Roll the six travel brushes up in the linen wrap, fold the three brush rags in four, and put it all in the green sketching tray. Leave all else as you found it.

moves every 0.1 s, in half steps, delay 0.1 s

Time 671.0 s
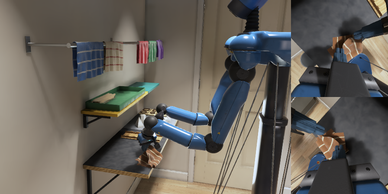C512 R505655614462585463436505577002e606620639 L500654594486584552591490541002e583621543

R519494494 L519492494
R519496494 L521498495
R524500494 L524502494
R526504492 L525504494
R524506494 L524506494
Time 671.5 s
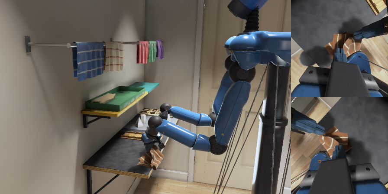C512 R511654612462585463436505577002e611622639 L506653592486584552591490541002e588623541

R519506494 L521506495
L512504496
hold
R500500500
hold
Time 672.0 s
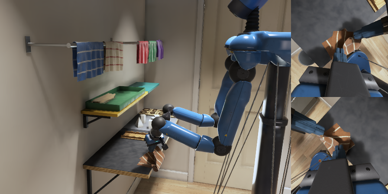C512 R514655611462585463436505577002e614623639 L509654591486584552591490541002e592623540

hold
hold
hold
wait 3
R493496495 L495494496
R486492493 L490490492
